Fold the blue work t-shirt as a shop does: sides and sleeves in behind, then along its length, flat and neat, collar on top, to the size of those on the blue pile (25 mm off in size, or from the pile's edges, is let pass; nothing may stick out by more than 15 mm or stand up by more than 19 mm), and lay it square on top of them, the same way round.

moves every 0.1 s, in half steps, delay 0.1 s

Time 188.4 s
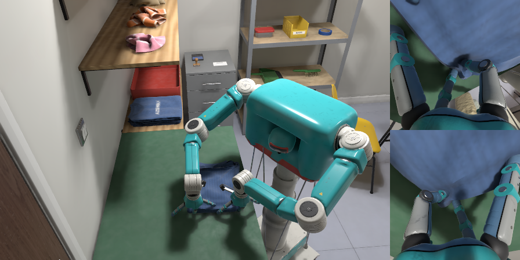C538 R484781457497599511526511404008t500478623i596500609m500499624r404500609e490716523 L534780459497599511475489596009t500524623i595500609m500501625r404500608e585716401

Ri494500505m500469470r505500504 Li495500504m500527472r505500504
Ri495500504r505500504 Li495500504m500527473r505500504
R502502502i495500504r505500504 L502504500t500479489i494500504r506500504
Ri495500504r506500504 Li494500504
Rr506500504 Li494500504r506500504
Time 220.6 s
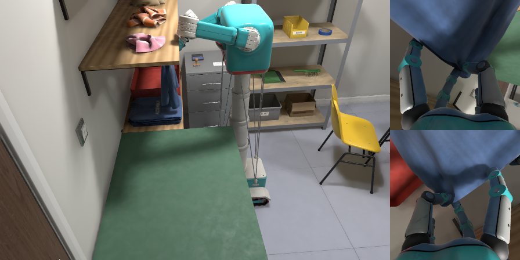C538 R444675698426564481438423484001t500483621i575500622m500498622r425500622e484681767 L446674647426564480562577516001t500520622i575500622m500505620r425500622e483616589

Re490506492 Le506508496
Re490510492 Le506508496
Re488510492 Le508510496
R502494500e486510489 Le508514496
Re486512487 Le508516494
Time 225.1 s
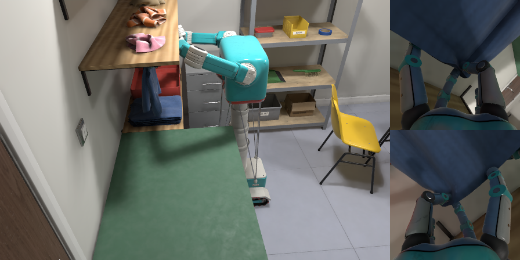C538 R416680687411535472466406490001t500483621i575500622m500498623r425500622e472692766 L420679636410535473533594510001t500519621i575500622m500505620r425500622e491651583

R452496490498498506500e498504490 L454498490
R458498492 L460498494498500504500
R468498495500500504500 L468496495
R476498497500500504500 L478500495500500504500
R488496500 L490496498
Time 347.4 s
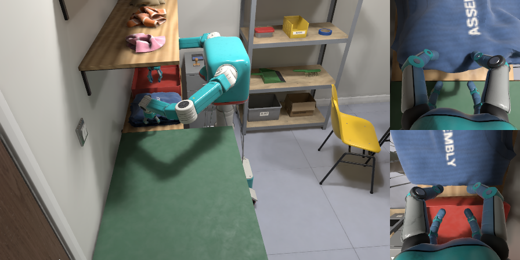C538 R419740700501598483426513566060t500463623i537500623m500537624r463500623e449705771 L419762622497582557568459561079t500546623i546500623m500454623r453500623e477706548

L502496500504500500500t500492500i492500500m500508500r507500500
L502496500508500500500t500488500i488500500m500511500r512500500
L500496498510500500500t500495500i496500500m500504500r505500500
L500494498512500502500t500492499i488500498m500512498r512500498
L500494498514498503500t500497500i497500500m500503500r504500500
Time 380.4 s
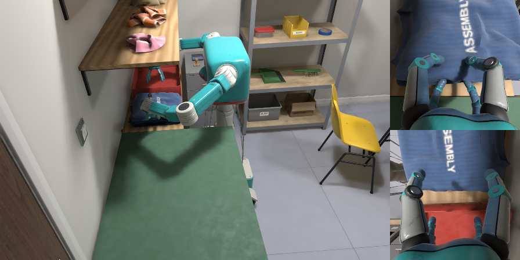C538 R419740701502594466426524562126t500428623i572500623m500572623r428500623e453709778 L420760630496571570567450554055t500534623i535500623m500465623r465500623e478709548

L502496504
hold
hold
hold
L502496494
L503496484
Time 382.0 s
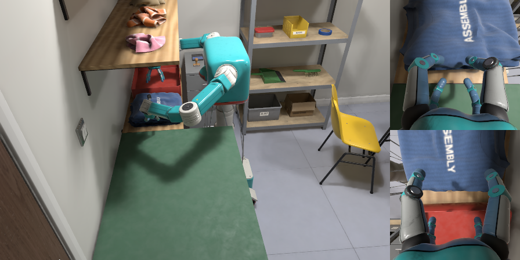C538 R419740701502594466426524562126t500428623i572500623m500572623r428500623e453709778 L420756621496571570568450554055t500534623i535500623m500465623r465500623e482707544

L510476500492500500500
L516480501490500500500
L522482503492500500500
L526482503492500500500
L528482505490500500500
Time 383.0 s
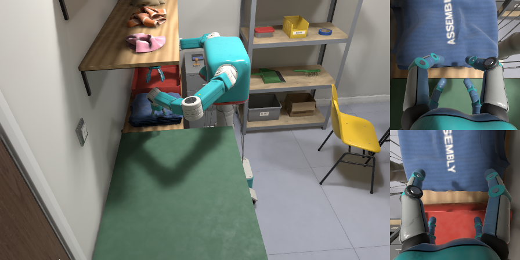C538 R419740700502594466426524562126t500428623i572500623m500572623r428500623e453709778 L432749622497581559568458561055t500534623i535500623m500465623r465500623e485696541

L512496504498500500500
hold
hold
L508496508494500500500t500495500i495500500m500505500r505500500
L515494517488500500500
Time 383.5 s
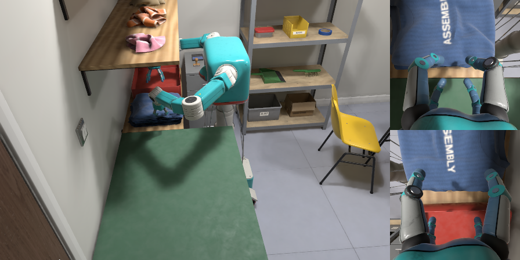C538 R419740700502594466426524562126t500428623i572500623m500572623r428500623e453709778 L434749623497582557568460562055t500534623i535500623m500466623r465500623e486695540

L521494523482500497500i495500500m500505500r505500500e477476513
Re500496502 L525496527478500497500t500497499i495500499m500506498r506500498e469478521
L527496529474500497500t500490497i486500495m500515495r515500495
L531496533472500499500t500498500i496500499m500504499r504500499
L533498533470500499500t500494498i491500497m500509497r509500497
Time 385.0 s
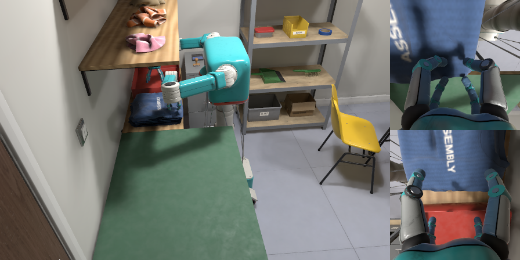C538 R419740700502594466426524562126t500428623i572500623m500572623r428500623e453708778 L453757640500600500567501575044t500529623i528500623m500472623r471500623e459690569

L502500500
hold
hold
L502506500
L502516500500502498500
L502520500
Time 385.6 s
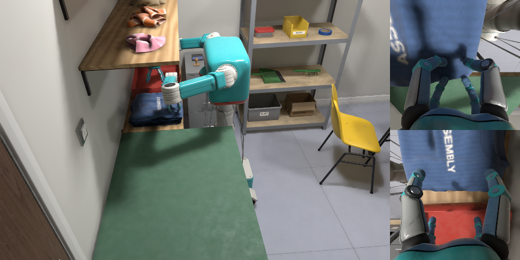C538 R419740701502594466426524562126t500428623i572500623m500572623r428500623e453708778 L453760640500600500567500575044t500529623i528500623m500472623r471500623e459691569

L502518500
L502510500
L502502500
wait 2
Li501500500m500499500
L502500500
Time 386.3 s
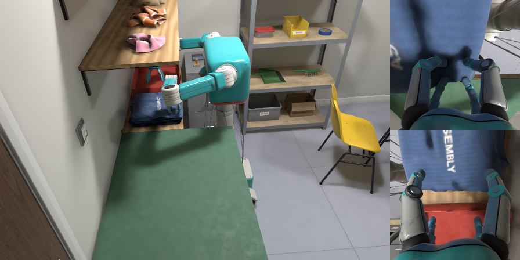C538 R419740701502594466426524562126t500428623i572500623m500572623r428500623e453708778 L453763640501600500567500574043t500529623i528500623m500472623r472500623e459694570

L502502500
L502502500
L502502500r499500500
L502504500
Lm500498501
hold
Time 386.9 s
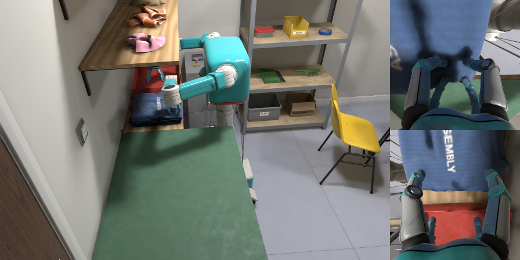C538 R419740701502594466426524562126t500428623i572500623m500572623r428500623e453708778 L453764640500600500567500574043t500529623i528500622m500472623r472500623e459695570

Li502500501
L502504498
hold
hold
Lm500498501
Li503500502
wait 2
L504492498t500508500i512500501m500488501r489500500
L504480498t500517500i524500500m500477500r478500500
L500466498502498500500t500524500i535500498m500466498r467500498
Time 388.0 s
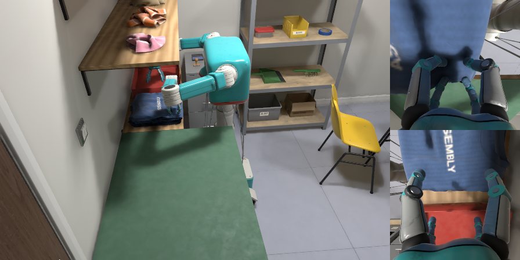C538 R419740701502594466426524562126t500428623i572500623m500572623r428500623e453708778 L453763640500600500567500574047t500530623i530500623m500470623r470500623e459694569

L498454496506498500500t500526500i538500495m500465496r469500498
L492446488512500500500t500527499i526500497m500474498r475500499
L485444481518500501500t500517500i513500500m500486500r485500500
L479444475520500501500i503500502m500496501r493500501
L475450473522500501500t500505500i499500502r499500501
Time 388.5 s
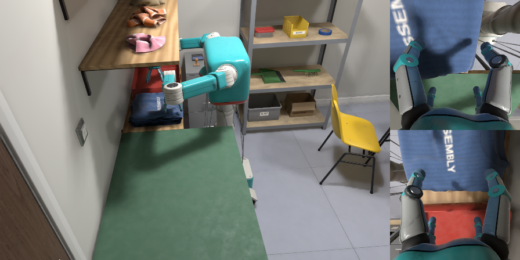C538 R419740701502594466426524562126t500428623i572500623m500572623r428500623e453708778 L451752637500600509567494574126t500568623i573500621m500428622r429500622e463688562

L473454471524500501500t500502500i498500501
L471456469526500503500
L469460467528500503500
L467464465528498501500
L467468465526498501500
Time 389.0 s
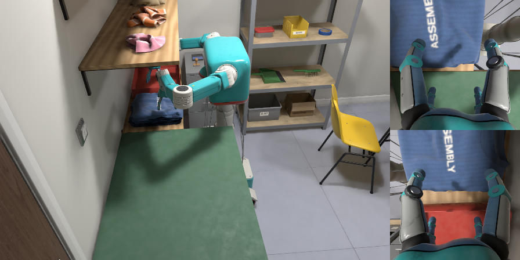C538 R419740701502594466426524562126t500428623i572500623m500572623r428500623e453708778 L443740630499595532567477571126t500572624i572500623m500428623r428500623e476686548

L469472469522500503500
L475478475516500503500
L483484481512500500500
L490492488508500500500
hold
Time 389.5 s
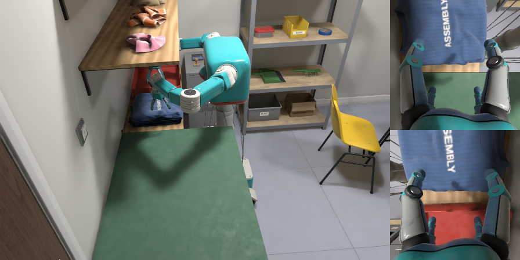C538 R419740701502594466426524562126t500428623i572500623m500572623r428500623e453708778 L435734623498587549567465565126t500572624i572500623m500428623r428500623e484687542

hold
hold
R505480514494500500500 L499498524
R509464530486500499500 L492500548
R511458538484500499500 L490500558498500500500e459502530
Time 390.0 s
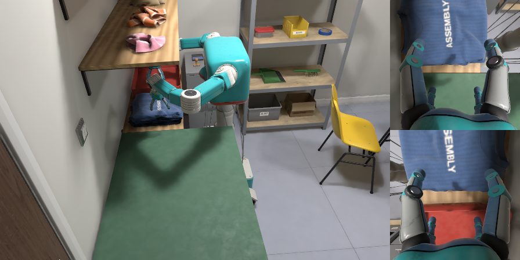C538 R419739701502593465426525562126t500428623i572500623m500572623r428500623e453708780 L434734624498586550567464565126t500572624i572500623m500428623r428500623e483688543

R511458538484500499500 L490500556498500502500e461498533
R511458534484500499500 L490502552
R511462532486500499500 L492502548
R507474522492500500500 L495498530
R504490508 L500496510
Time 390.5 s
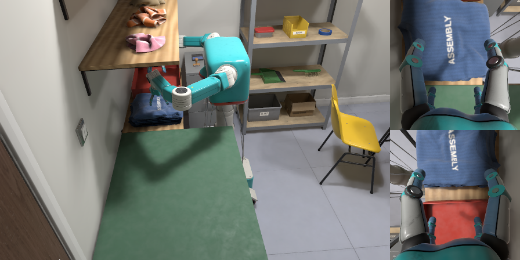C538 R421728711502587451426534558126t500428623i572500623m500572623r428500623e460707791 L431735639497587549567465565126t500572624i572500623m500428623r428500623e472689552

hold
hold
L499502518496500500500
L497508536492500500500
R502496500 L494512544492500500500
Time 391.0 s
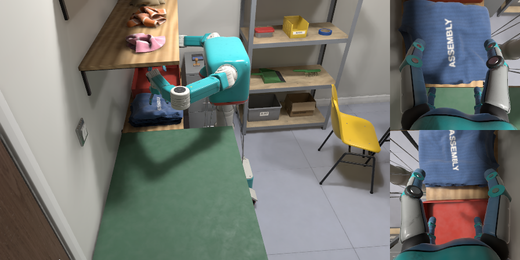C538 R422727712503587450426535557126t500428623i572500623m500572623r428500623e460707792 L430735641497587549567466566126t500572624i572500623m500428623r428500623e470689554

L494512542492500500500
L496510542490500500500
L497510538492500500500
L497504524496500500500
hold
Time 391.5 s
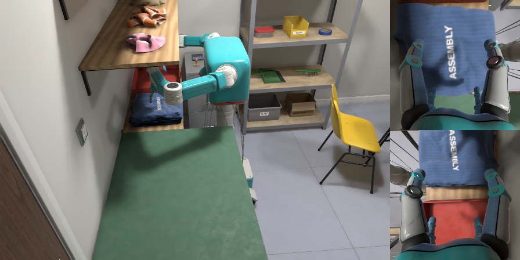C538 R422727712503587450426535557126t500428623i572500623m500572623r428500623e460707792 L429739653498591541567471568126t500572624i572500623m500428623r428500623e461689565

hold
hold
L502496490t500497500i495500500m500505501r504500500
L503498476504500502500t500489500i488500500m500513501r512500500
L503498466506500502500t500489500i488500500r511500500
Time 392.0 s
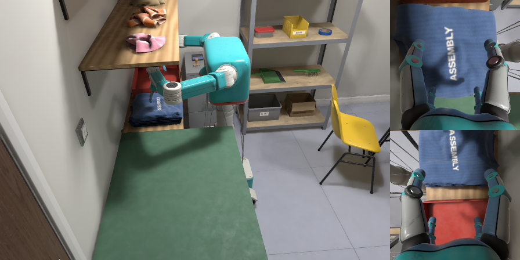C538 R422727712503587450426535557126t500428623i572500623m500572623r428500623e460707792 L428740653498591541567471568126t500571624i571500623m500429623r429500623e461689566

L504500458508502500500t500491499i489500499m500511499r510500499
L502502454510500500500t500494499i489500499m500510499r510500499
L502506450510500500500t500495500i488500500m500511500r511500500
L502508450510500500500t500494500i487500500m500512500r512500500
L502510452510500500500t500493500i487500500m500512500r513500500
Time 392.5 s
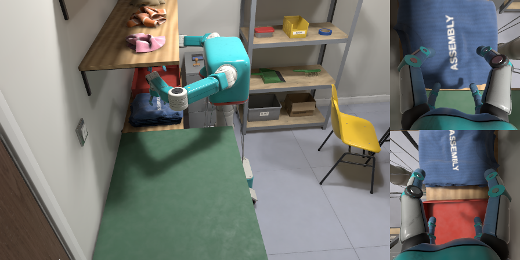C538 R422727712503587450426535557126t500428623i572500623m500572623r428500623e460707792 L428741641497588548567466566096t500557623i552500623m500447623r447500623e469692555

L502514452512500502500t500492500i488500500m500512500r512500500e537512465
L500516450514500503500t500492500i495500500m500511500r511500500e541510464
L498522450516500501500t500491500i495500500m500505500r505500500
L498530452518500501500t500491500i496500500m500504500r505500500
L499532466518500501500t500495500i499500500r501500500
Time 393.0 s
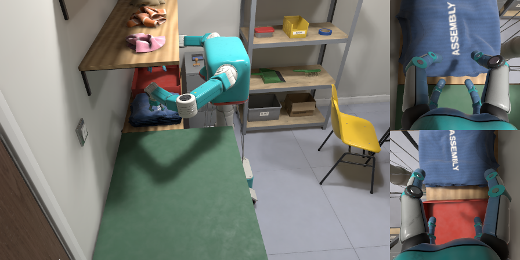C538 R422727712503587450426535557126t500428623i572500623m500572623r428500623e461707792 L428746628497581559568459561068t500545623i539500623m500463623r463500623e480696545

L501536478514500501500t500494499i488500498m500513497r513500497
L500536492t500497500i498500500m500501500r501500500
L500536502502500500500t500493499i492500499m500508499r508500499
L502530508t500497500i504500501m500495501r496500501
L502522506
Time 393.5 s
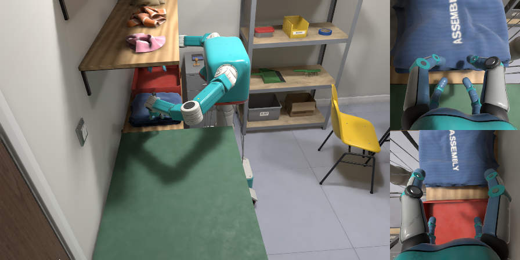C538 R422727712503587450426535557126t500428623i572500623m500572623r428500623e460707792 L427757623497574567568453556054t500536623i531500622m500469623r469500622e484704542

L502512504
hold
L502496500
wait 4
L500494500
hold
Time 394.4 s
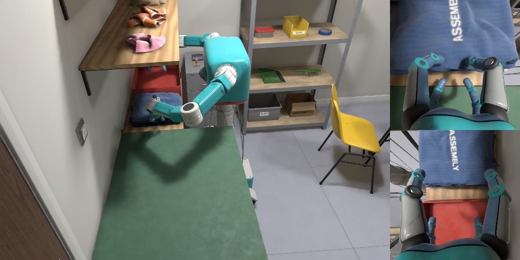C538 R422727712503587450426535557126t500428623i572500623m500572623r428500623e460707792 L427760624497574567568453556056t500535623i535500623m500465623r466500623e484706543

L502496500
hold
hold
L502498504t500496500i495500500m500505500r504500500
L500500510498500500500
L499500514496500500500t500498500i498500500m500502500r501500500
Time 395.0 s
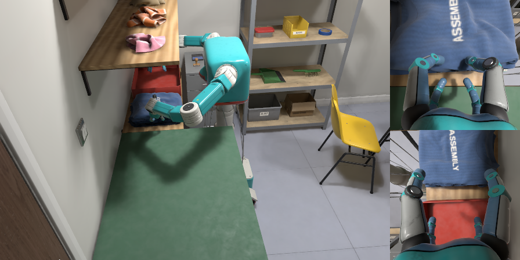C538 R422727712503587450426535557126t500428623i572500623m500572623r428500623e460707792 L427760625497575567568453556052t500533623i533500623m500467623r467500623e484706543

L499500514496500500500t500494498i490500497m500510497r510500497
L501500514492500500500t500499500i499500500m500501500r501500500
L501500514484500499500t500494499i491500498m500509498r509500498
L500498512480500499500t500489497i485500495m500515495r515500495
L500498508476500499500i484500494m500516494r516500494
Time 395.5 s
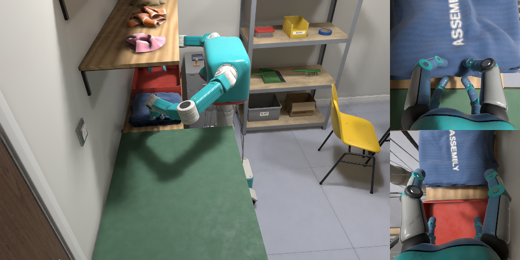C538 R422727712503587450426535557126t500428623i572500623m500572623r428500623e460707792 L427761628497581559568458561038t500527622i525500622m500475622r475500622e480705546

L502498506474500499500t500494499i491500498m500508498r508500498
L502498506474500499500t500499501i499500501m500500501r500500501
L502498506476500499500t500502502i504500503m500496503r496500503
L500500506476500499500m500496503r496500503
L500500506474500499500t500502501i504500502r496500502
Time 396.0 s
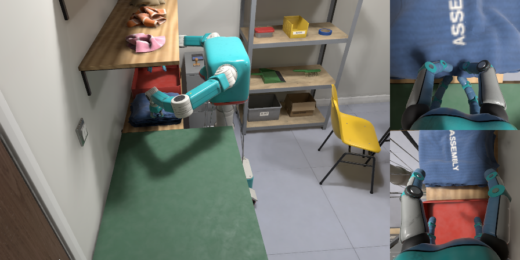C538 R422727712503587450426535557126t500428623i572500623m500572623r428500623e460707792 L426762629497592539567473569022t500520621i516500620m500484620r484500620e472700552

L502500504476500499500i503500502m500497502r497500502
L502500504478500497500t500501501e473482531
L502500502480500497500t500501501i502500501m500498501r498500501
L502498502484500499500t500501501i502500501m500498501
L502498502488500500500
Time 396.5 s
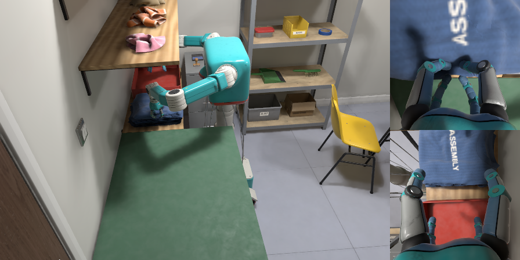C538 R422727712503587450426535557126t500428623i572500623m500572623r428500623e460707792 L426763630499598518567487573027t500521622i519500622m500481622r480500622e465696560

L502498500492500500500r499500501
hold
L502498500
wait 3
L502498500
L502500500
hold
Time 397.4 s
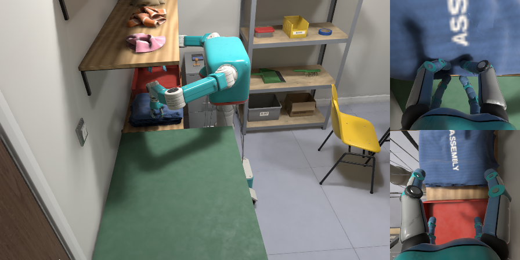C538 R422727712503587450426535557126t500428623i572500623m500572623r428500623e460707792 L426764630499599514567490574028t500522623i519500622m500480623r479500623e464695562

hold
hold
L502496500506500500500t500502501i503500501m500498501r499500500
L502494500510500500500t500507501i508500501m500493501r493500500
L502494498516500501500t500512500i514500501m500487500r488500500
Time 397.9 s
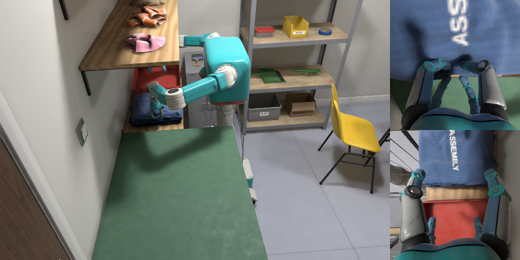C538 R422727712503587450426535557126t500428623i572500623m500572623r428500623e460707792 L426764630499599517567488573029t500522623i520500622m500479623r478500623e464695561

L502492496520500501500t500513500i515500501m500486500r487500500
L502492496522500503500t500510500i513500500
L500492496524500503500t500505500i510500500
L500490494526500501500t500501500i508500500
L502492492526500501500i502500500
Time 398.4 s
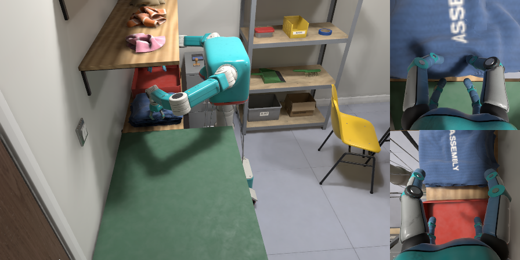C538 R422727712503587450426535557126t500428623i572500623m500572623r428500623e460707792 L426763629498593536567474570058t500536623i537500623m500465623r465500623e470698554

L502492490526500503500i498500500
L502492490526500503500
L503492484522500501500
L503492476518500501500
L503490474514500501500
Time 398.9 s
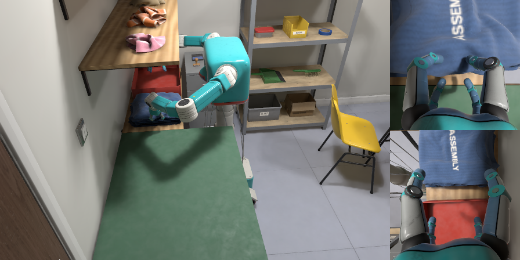C538 R422727712503587450426535557126t500428623i572500623m500572623r428500623e460707792 L427761626497583556567460562058t500536623i536500623m500464623r465500623e478703547

L505488474510500500500
L505482482502500500500
L504478490
L504472494494500500500
L506468494494500500500
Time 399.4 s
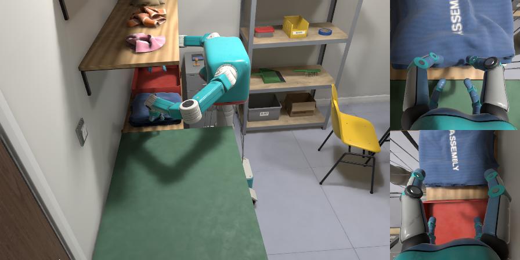C538 R422727712503587450426535557126t500428623i572500623m500572623r428500623e460707792 L427757621497580560567457560058t500536623i536500623m500464623r465500623e483702543

L506466496494500500500
L504468498
L504472498496500500500
L504476500
L502484500
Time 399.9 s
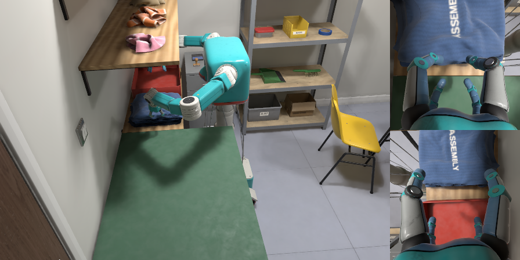C538 R422727712503587450426535557126t500428623i572500623m500572623r428500623e460707792 L428750620497583556567460562058t500536623i536500623m500464623r465500623e483697542

hold
hold
hold
L504480502498500500500t500509500i508500500m500491500r491500500
L504464504494500500500t500517500i517500500m500483500r483500500
L504456506494500500500t500523500i524500500m500476500r476500500e494470504
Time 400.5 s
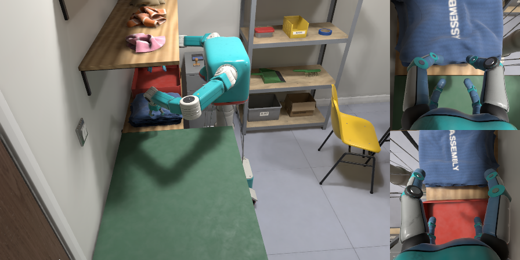C538 R422727712503587450426535557126t500428623i572500623m500572623r428500623e460707792 L428747620497583556567461563061t500537623i537500623m500463623r463500623e483695542

L506458506494500500500t500526500i527500500m500473500r473500500
L506458504494500500500t500522500i521500500m500478500r479500500
L506462504494500500500t500513499i514500499m500486499r486500499
L502474502496500500500
L502488500t500501500
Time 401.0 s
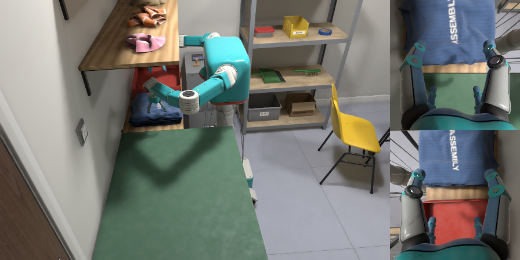C538 R422727712503587450426535557126t500428623i572500623m500572623r428500623e461707792 L429737622497586550567464565126t500572623i571500623m500429624r430500623e482689543

hold
hold
L506494488504500500500
L513490476510500500500
L519486463514500503500
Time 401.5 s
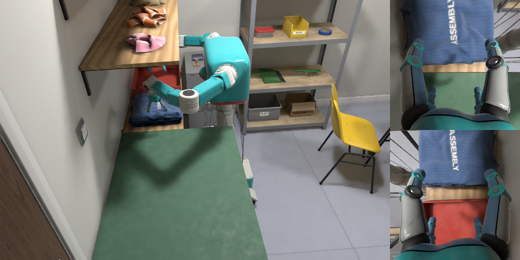C538 R422727712503587450426535557126t500428623i572500623m500572623r428500623e461707792 L430736621497586551567464565126t500573623i573500623m500427623r427500623e483688543

L522484455516500503500
L522482451516500501500
L522484453516500501500
L520486461514500501500
L515488471512500500500
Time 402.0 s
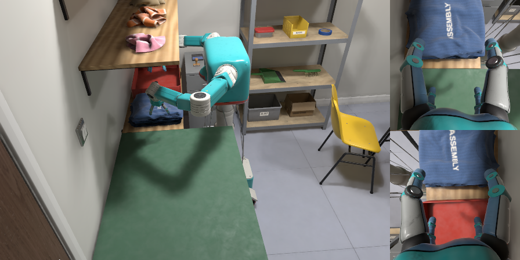C538 R422727712503587450426535557126t500428623i572500623m500572623r428500623e460707792 L435732609496578563568456559126t500573623i573500623m500427623r427500623e497687535

L509492482
hold
hold
hold
R514494503i501500500m500501500r499500500 L512494500498500500500
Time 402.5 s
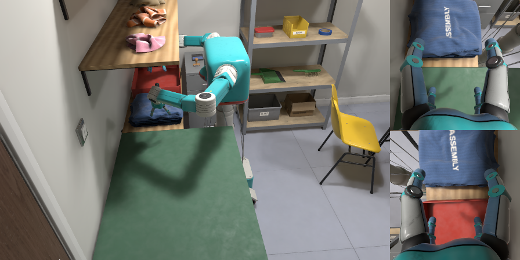C538 R422727712503587450426535557126t500428623i572500623m500572623r428500623e460707792 L436731605496574567568453556126t500573623i573500623m500427623r427500623e501687533

R528492505502500500500 L522490497496500500500
R542490508 L534486495492500500500
R552490508504500500500 L542484494490502500500
R558488510504500500500 L548482494490502500500
R564486512504500500500 L552480492488500500500
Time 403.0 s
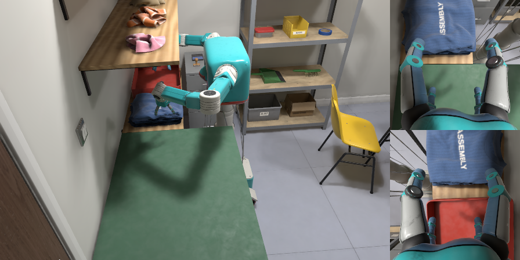C538 R432726713503588452426534558126t500428623i573500623m500573623r427500623e463706795 L444729604497578562568456559126t500573623i573500623m500427623r427500623e506683532

R566486510504500500500 L554480492488500498500
R566486510506500500500 L554480492488500498500
R560488510 L550482494490500500500
R554488510504500500500 L544482494490500500500
R544490508 L536486495492500500500
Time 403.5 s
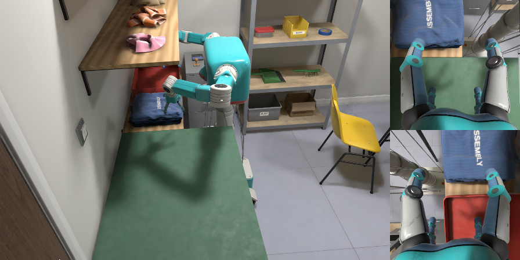C538 R449723716502590456426531560126t500428623i573500623m500573623r427500623e469703802 L458725601497585553567462564126t500573623i573500623m500427623r427500623e518674531

R532492505502498500500 L526490497494500500500
R516494503 L514494497
hold
L500496500
R502496500
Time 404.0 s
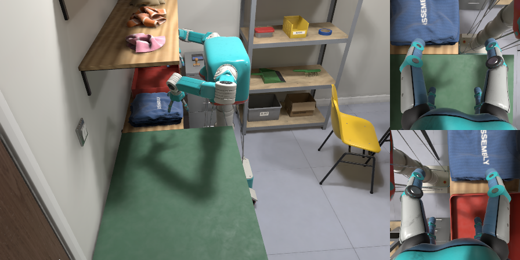C538 R454722717502590457425530560126t500428623i573500623m500573623r427500623e471701804 L463724600497587550567465565126t500573623i573500623m500427623r427500623e523671531

hold
hold
hold
L500496500
hold
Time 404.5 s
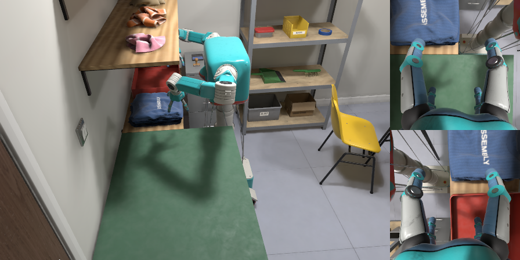C538 R454722717502590457425530560126t500428623i573500623m500573623r427500623e471701804 L463723600497587550567465565126t500573623i573500623m500427623r427500623e523671531

hold
L502496500
hold
hold
hold
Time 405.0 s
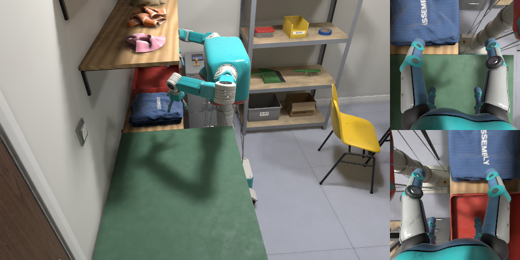C538 R454722717502590457425530560126t500428623i573500623m500573623r427500623e471701804 L463723600497587550567465565126t500573623i573500623m500427623r427500623e523671531

done
